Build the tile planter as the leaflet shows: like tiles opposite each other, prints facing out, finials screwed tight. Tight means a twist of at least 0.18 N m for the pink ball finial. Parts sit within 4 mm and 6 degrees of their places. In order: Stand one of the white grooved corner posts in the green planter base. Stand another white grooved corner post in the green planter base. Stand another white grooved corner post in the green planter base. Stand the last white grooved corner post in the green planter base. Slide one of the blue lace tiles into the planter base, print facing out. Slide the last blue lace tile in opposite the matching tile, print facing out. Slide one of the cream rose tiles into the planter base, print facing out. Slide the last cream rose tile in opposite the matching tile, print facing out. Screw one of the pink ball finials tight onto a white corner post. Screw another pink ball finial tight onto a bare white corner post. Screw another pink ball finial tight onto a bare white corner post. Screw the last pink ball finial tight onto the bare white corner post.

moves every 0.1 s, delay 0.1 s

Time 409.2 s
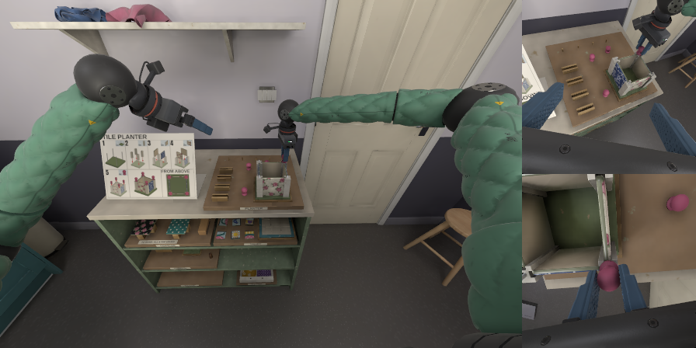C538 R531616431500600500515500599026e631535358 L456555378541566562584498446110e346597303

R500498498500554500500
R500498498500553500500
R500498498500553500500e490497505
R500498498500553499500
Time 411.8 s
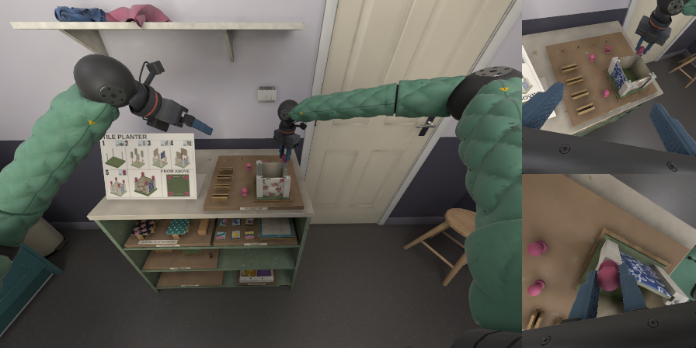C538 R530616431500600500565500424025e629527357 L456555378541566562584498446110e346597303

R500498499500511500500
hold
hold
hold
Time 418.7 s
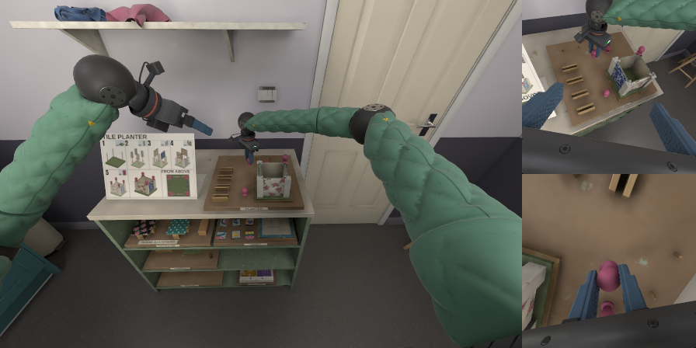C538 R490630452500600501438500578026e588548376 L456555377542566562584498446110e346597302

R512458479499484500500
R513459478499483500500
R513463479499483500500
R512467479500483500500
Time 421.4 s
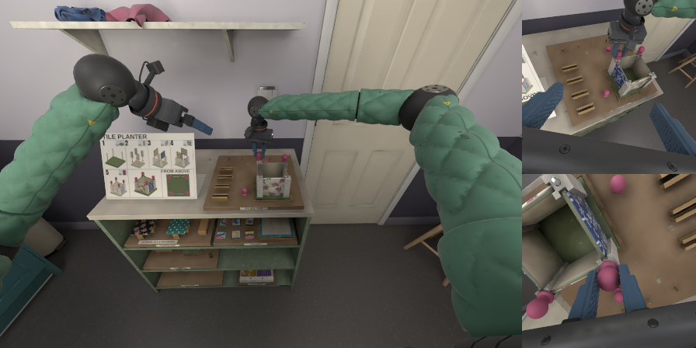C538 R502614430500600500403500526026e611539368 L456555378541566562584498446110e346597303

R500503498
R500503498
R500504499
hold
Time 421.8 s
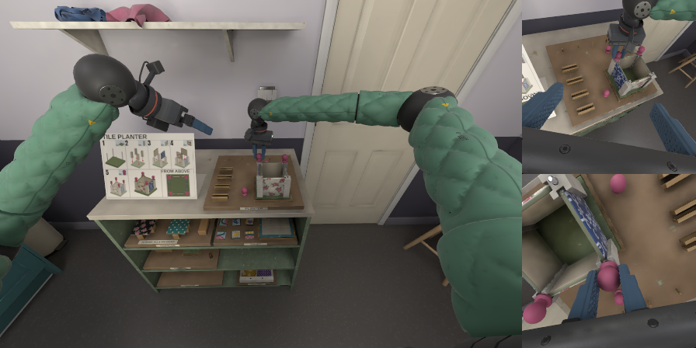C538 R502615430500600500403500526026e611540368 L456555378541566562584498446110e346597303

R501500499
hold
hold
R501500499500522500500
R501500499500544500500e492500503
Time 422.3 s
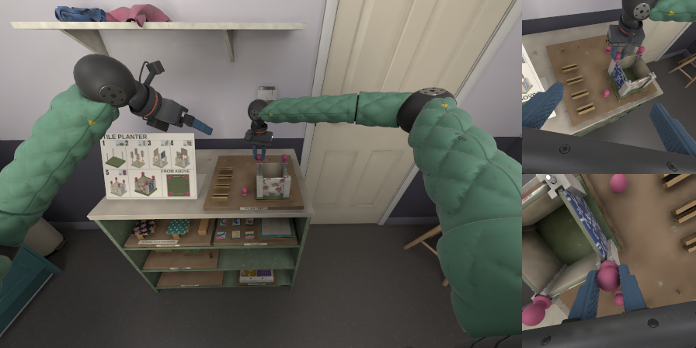C538 R502616430500600500405500531026e611540369 L456555378541566562584498446110e346597303

R501500499500551500500
R501500499500552500500
R501500499500552500500e492500503
R501500499500552500500
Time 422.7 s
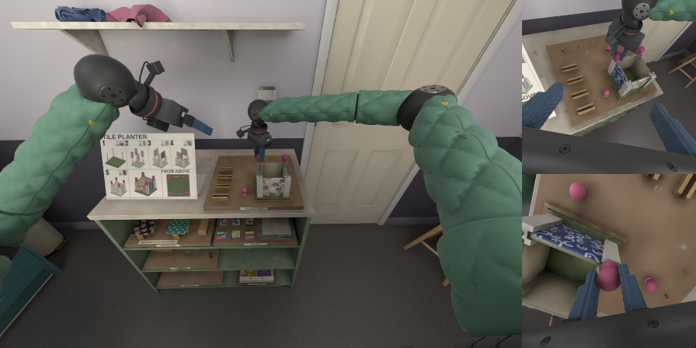C537 R502616430500600500453500588026e611538369 L456555378541566562584498446110e346597303

R501500499500553500500
R501500499500553500500e491498503
R501500499501553500500
R501500499501553500500
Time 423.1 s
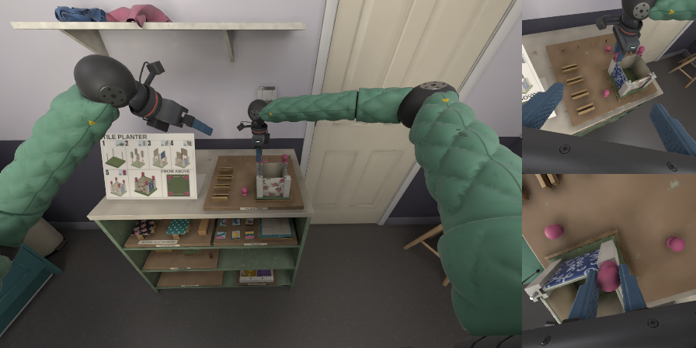C538 R502616430500600500541500591026e610535368 L456555378541566562584498446110e346597303

R501500499500552500500
R501500499500551500500e490496503
R501500499500553500500
R501499499500553500500
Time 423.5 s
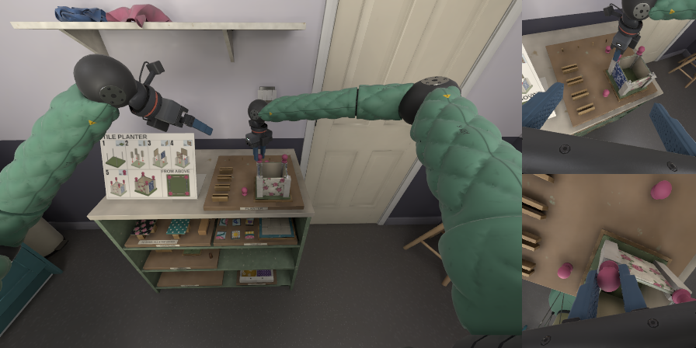C538 R501616430500600500590500545026e609532368 L456555378541566562584498446110e346597303

R501499499500553500500
R501499499500552500500
R501499499500552500500e490496503
R501499499500553500500
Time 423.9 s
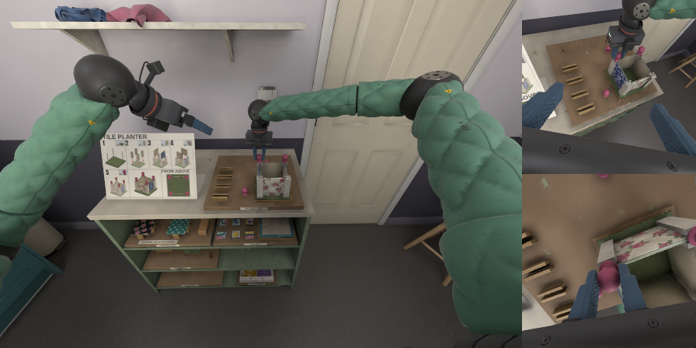C538 R502616430500600500594500466026e608529368 L456555378541566562584498446110e346597303

R500499499500551500500
R500499499500551500500e489497503
R501499499500552500500
R501499499500549500500
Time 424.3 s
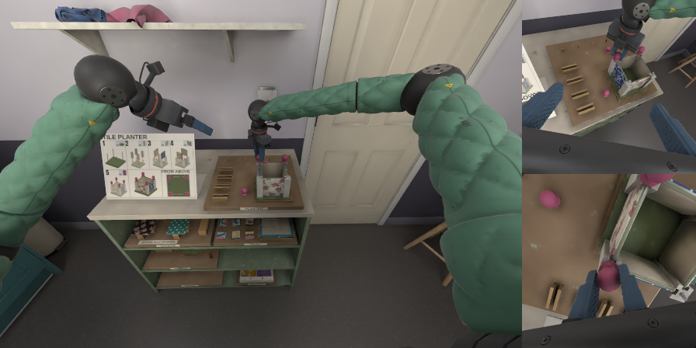C538 R501616430500600500541500409026e607525367 L456555378541566562584498446110e346598303

R501499499500529500500
R501499499500511500500
hold
hold
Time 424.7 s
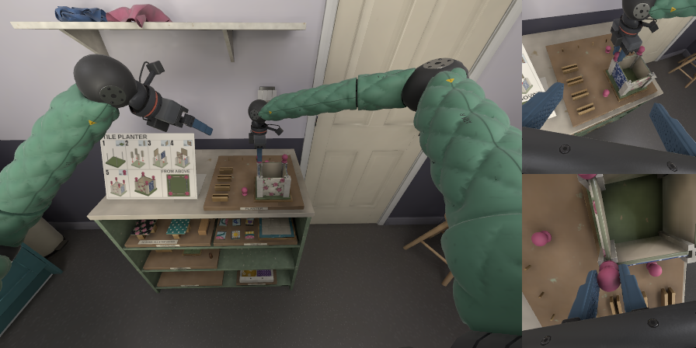C538 R502616430500600500506500400026e607524367 L456555378541566562584498446110e346597303

R500499499500500500510
hold
hold
hold
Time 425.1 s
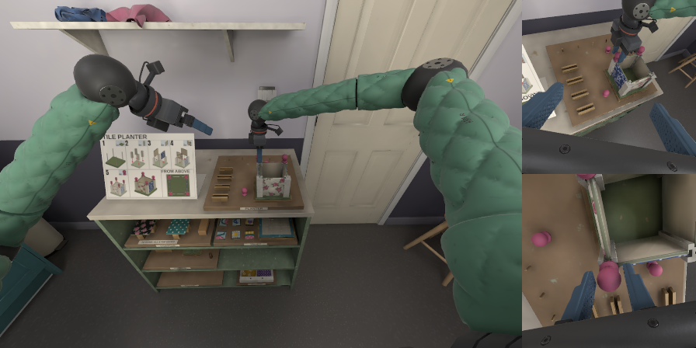C538 R502616430500600500505500400036e606525367 L456555378541566562584498446110e346597303

R501498499500496500500
R501498498500478500500
R501498498501459500500e495510504
R501499499501451500500
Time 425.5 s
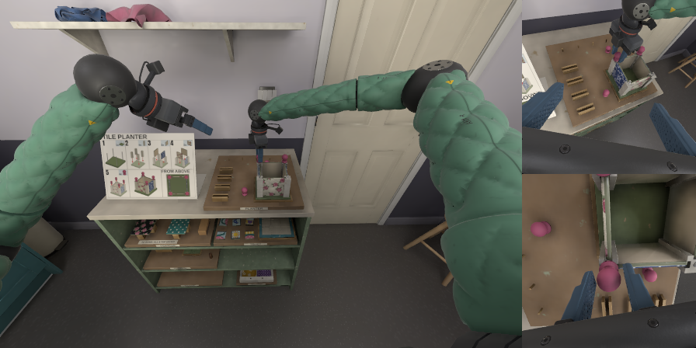C538 R502616430500600500538500408036e607526367 L456555378541566562584498446110e346597303

R501499499500450500500
R501499499500449500500
R500499499500449500500e494512505
R500499499500448500500
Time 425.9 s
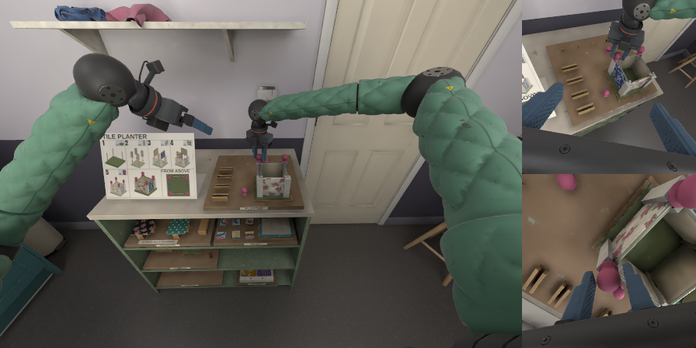C538 R502616430500600500592500460036e608529368 L456555378541566562584498446110e346597303

R500498499500449500500
R501499499500450500500e494510504
R500498499500449500500
R500498499501449500500
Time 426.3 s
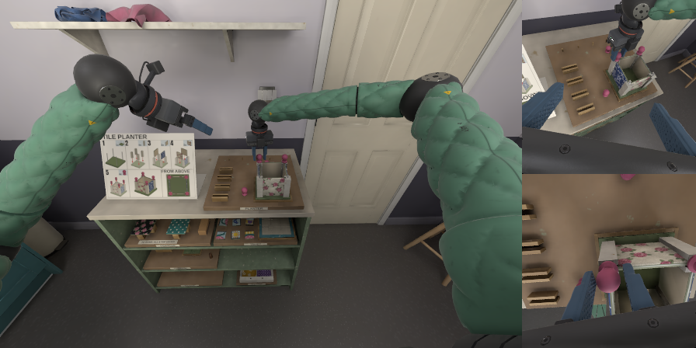C538 R502616430500600500593500536036e609532368 L456555378541566562584498446110e346597303

R500499499500449500500
R501499498500449500500
R501498499500449500500e495508503
R501498499500448500500
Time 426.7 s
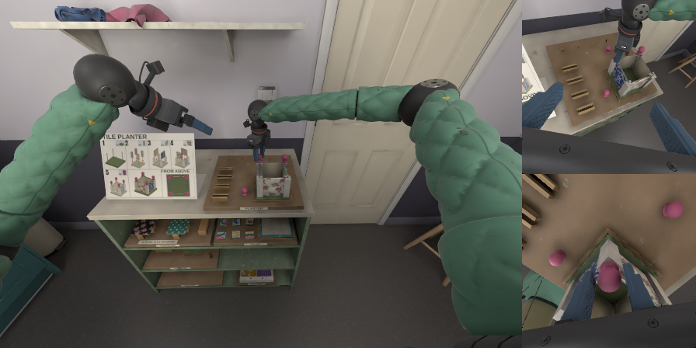C538 R502616430500600500541500591036e610535368 L456555378541566562584498446110e346597303

R500498499500449500500
R500499499500449500500
R501499499500448500500e493508504
R501499499500449500500
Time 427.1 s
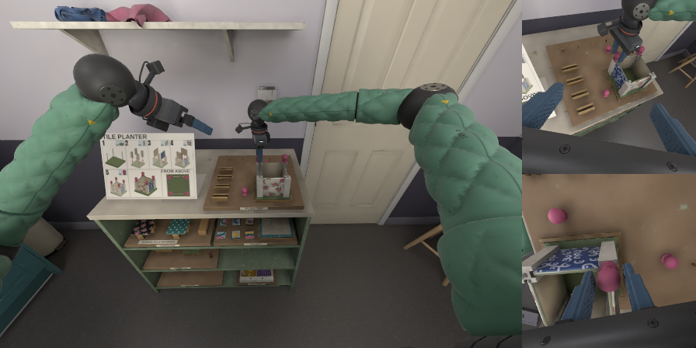C538 R502616430500600500464500593036e610538368 L456555378541566562584498446110e346597303

R500498499500449500500
R500499498500449500500
R500498499500449500500e494508503
R501499499500448500500
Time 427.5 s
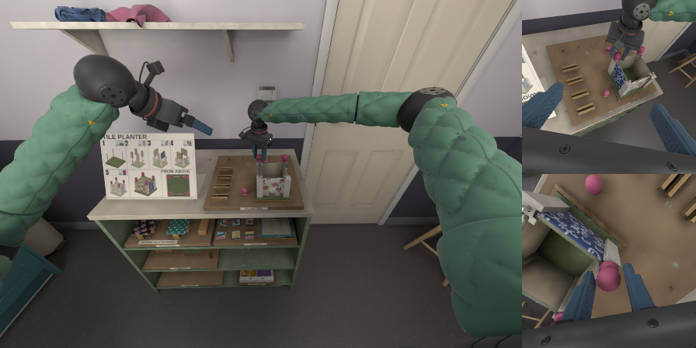C538 R502616430500600500409500541036e611540368 L456555378541566562584498446110e346597303

R500499499500449500500
R501499498500449500500e493508504
R501498499500453500500
R500498499500470500500
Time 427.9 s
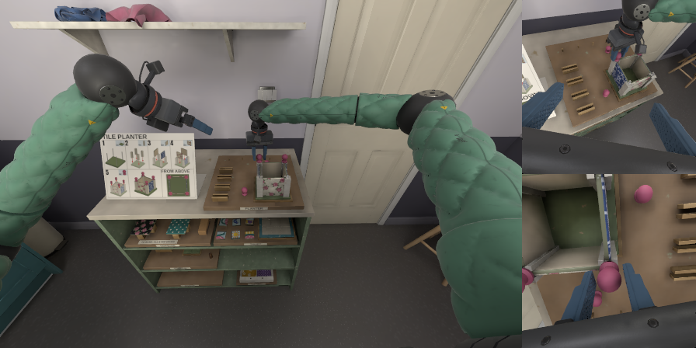C538 R502617430500600500405500467036e612542368 L456555378541566562584498446110e346598302

hold
hold
R501498499500500500500
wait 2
R500499498500500500464
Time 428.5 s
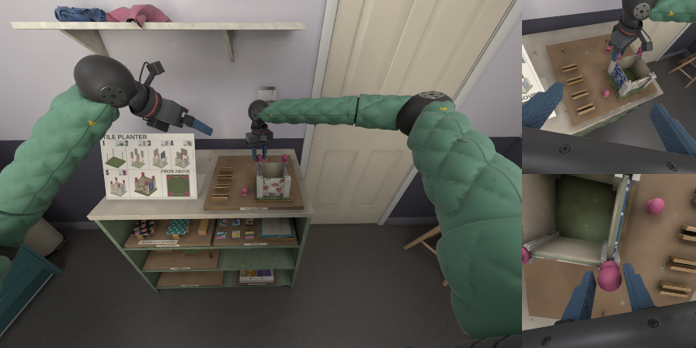C538 R502616430500600500409500459036e612542368 L456555378541566562584498446110e346598302

hold
hold
hold
R500498499500504500500
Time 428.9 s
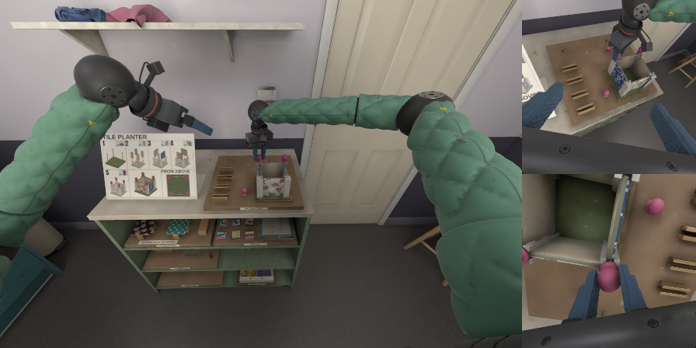C538 R502617430500600500409500459026e612542368 L456555378541566562584498446110e346598302

R500498499500522500500
R500498499501541500500e492500503
R501498499500549500500
R501498499500551500500
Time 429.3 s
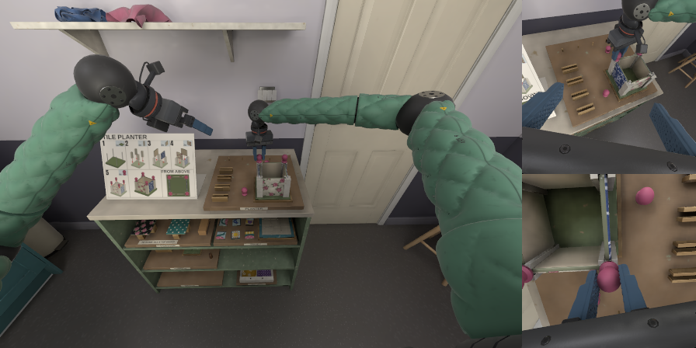C538 R501616430500600500400500500026e611541368 L456555378541566562584498446110e346597303

R501498499500551500500e492499503
R501498499500552500500
R501498499500551500500
R501498499500552500500e491498503
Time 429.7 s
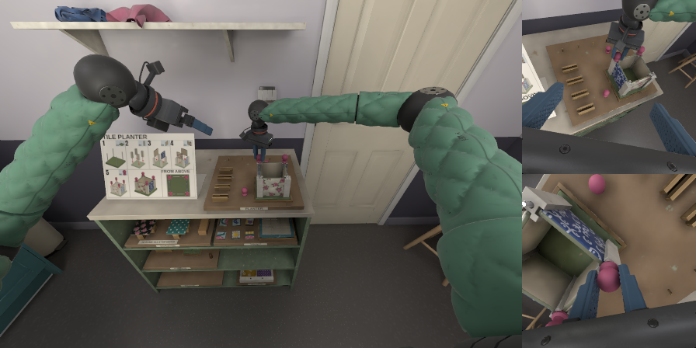C538 R502617430500600500429500571026e611539368 L456555378541566562584498446110e346597302

R501498499500551500500
R501498499500551499500
R501498499500550499500
R501498499500551500500e491497503
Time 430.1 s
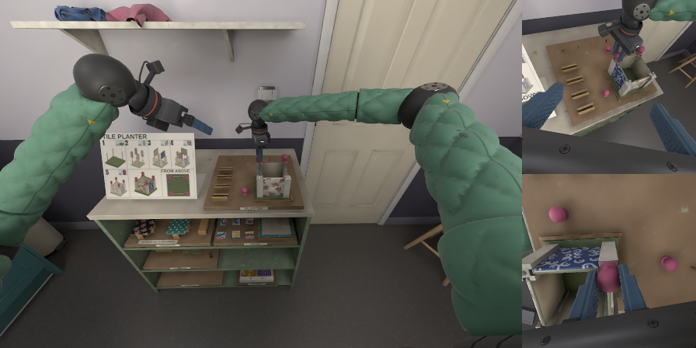C538 R502616430500600500499500600026e610537368 L456555378541566562584498446110e346597303

R501498499500552500500
R501498499500551500500
R501498499500551500500
R501498498500552500500e491498503
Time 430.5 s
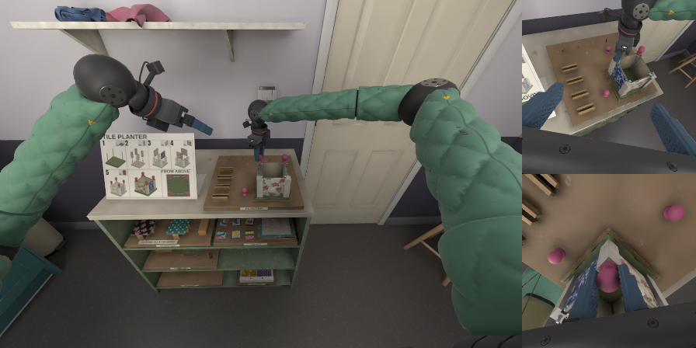C538 R502616430500600500570500572026e610534368 L456555377541566562584498446110e346597303

R501498498500551500500
R501498498500550500500
R501498498500551500500e490497503
R500498498500552500500
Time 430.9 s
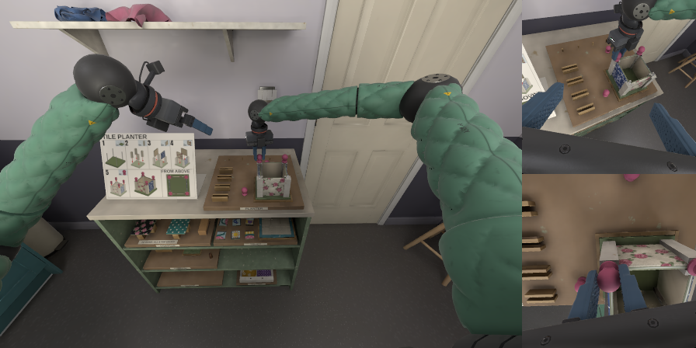C538 R502616430500600500600500491026e609531368 L456555377541566562584498446110e346597302

R500498498500551500500
R500498498500550500500
R500498498500550500500e489496503
R500498499500550500500
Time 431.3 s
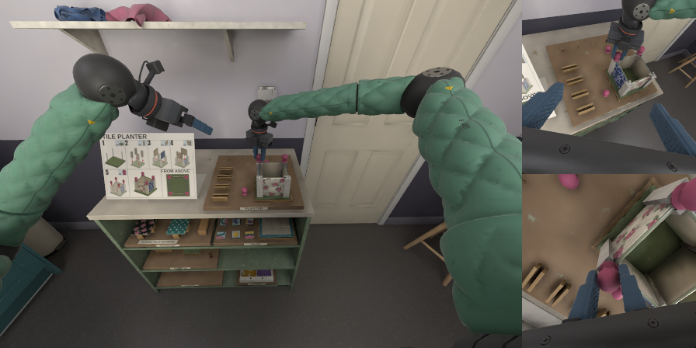C538 R502616430500600500572500431026e608527367 L456555377541566562584498446110e346597303

R500498499500552500500
R500498499500548500500
R500498499500530499500
hold
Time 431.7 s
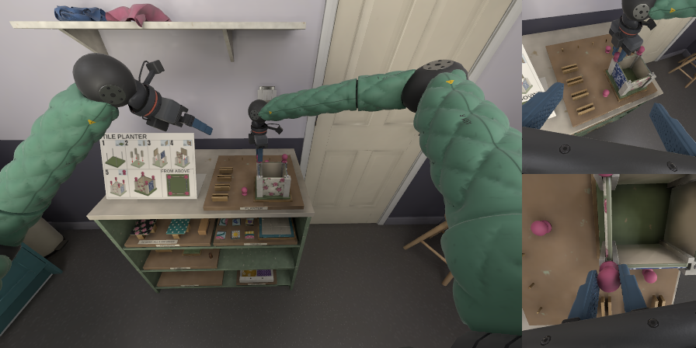C538 R502616430500600500508500400026e606525367 L456555378541566562584498446110e346597303

hold
hold
R500498499500500501510
hold
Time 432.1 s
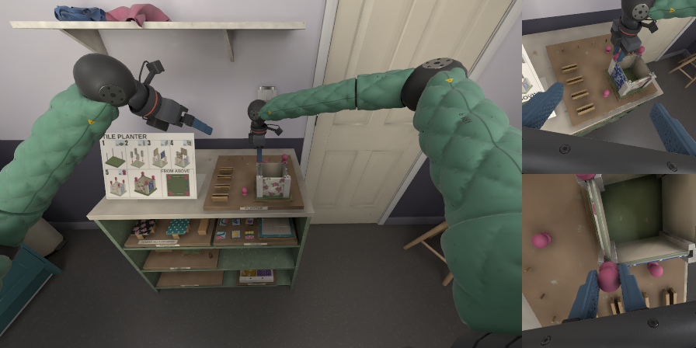C538 R502616430500600500505500400026e606525367 L456555378541566562584498446110e346597303

hold
hold
hold
hold
R501498499500496500500
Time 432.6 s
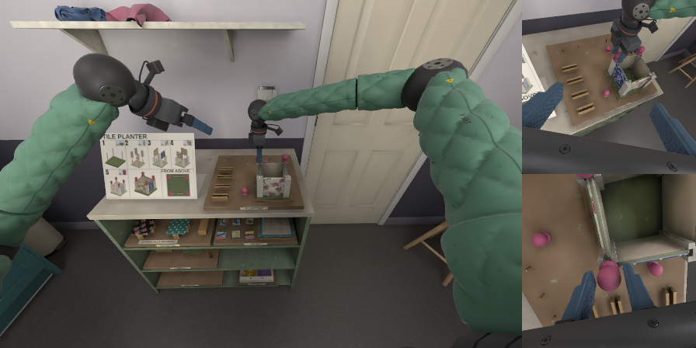C538 R502616430500600500505500400036e607525367 L456555378541566562584498446110e346597303

R501498498500488500500
R501498498500475500500e494507504
R501499499500459500500
R501499499501449500500
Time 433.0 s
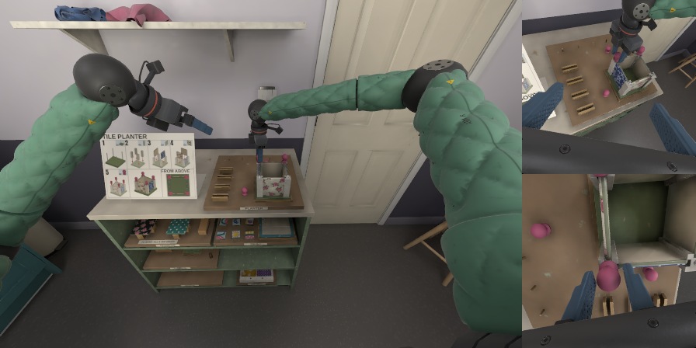C538 R502616430500600500533500406036e607526367 L456555378541566562584498446110e346597302

R501499499501448500500
R500498499500446500500e495512504
R500499499500447500500
R500499499500446500500
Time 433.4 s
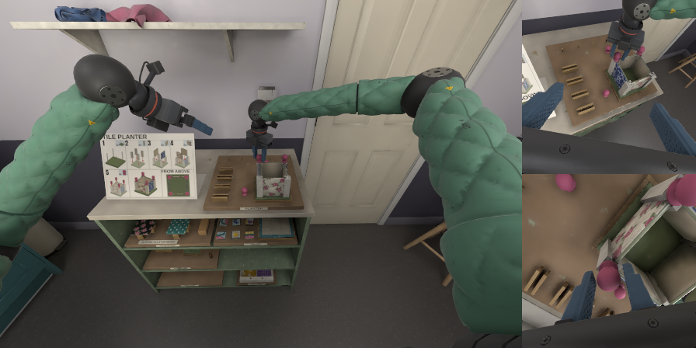C538 R502616430500600500591500459036e609530368 L456555378541566562584498446110e346597303

R501498498500446500500e496512504
R501499498500447500500
R500498499500446500500
R500499499500446500500e494511504
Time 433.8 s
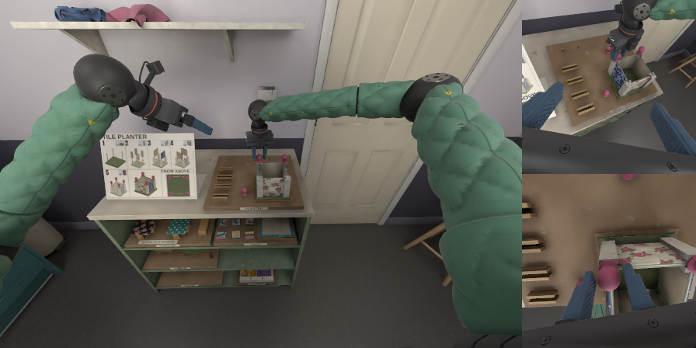C538 R502616430500600500588500548036e610534368 L456555378541566562584498446110e346597303

R501499499500446500500
R501498499500446500500
R501498499500446500500e494511504
R501499499500445500500
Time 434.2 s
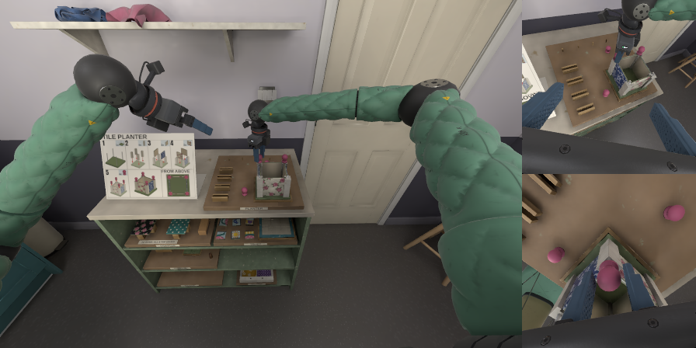C538 R502616430500600500524500597036e610536368 L456555378541566562584498446110e346597303

R500499499500447500500
R500499499500446500500e495509503
R500498499500446500500
R500498499500447500500
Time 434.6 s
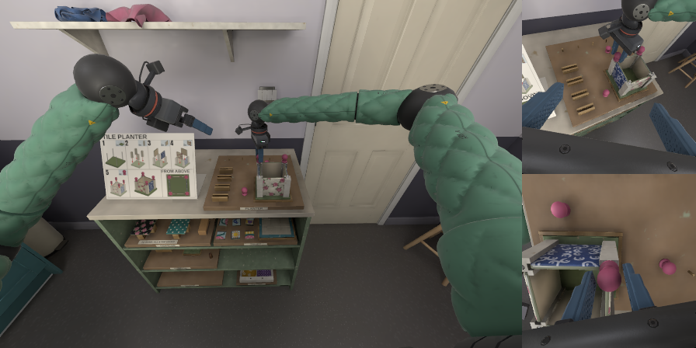C538 R502616430500600500454500589036e611538368 L456555378541566562584498446110e346597302

R501499498500446500500e495509503
R501499499500446500500
R500498499500447500500
R500499499500446500500e494508503
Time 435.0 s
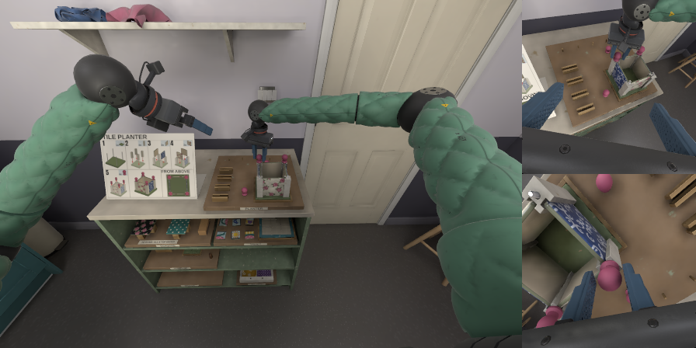C538 R502616430500600500404500527036e611541368 L456555378541566562584498446110e346598303

R500498499500447500500
R500498499500460500500
R501498499500480500500
hold
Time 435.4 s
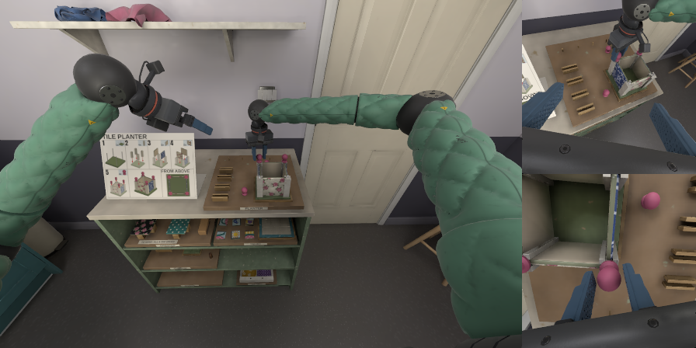C538 R502616430500600500408500461036e612542368 L456555378541566562584498446110e346597303

hold
R500499498
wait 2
R500499499
hold
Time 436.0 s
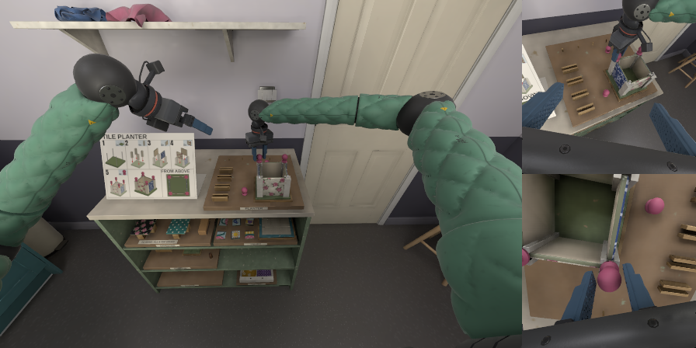C538 R502616430500600500408500460036e612542368 L456555378541566562584498446110e346597303

hold
hold
R500498498500500500464
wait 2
R501499499
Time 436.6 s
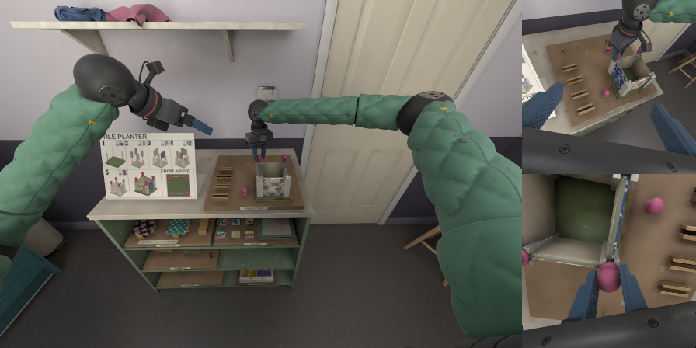C538 R502616430500600500408500460026e612542368 L456555378541566562584498446110e346597303

R501499499500512500500
R501499499500532500500e492500503
R501499499500546500500
R501499499500551500500
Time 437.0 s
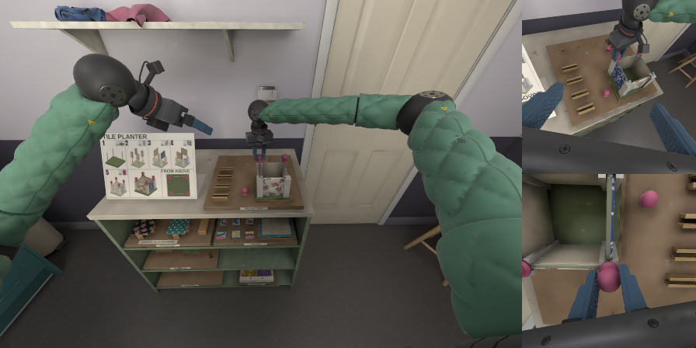C538 R502616430500600500400500490026e611541368 L456555378541566562584498446110e346597303

R501499499500552500500
R501499499500551500500e492499503
R501499499500550500500
R501499499500551500500
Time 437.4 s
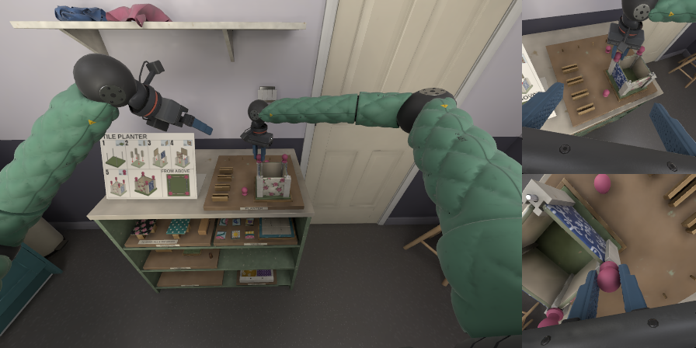C538 R501617430500600500429500571026e611539368 L456555378541566562584498446110e346597303

R501499499500551500500e491498503
R502498499500551500500
R502498499500552500500
R502498498500551500500
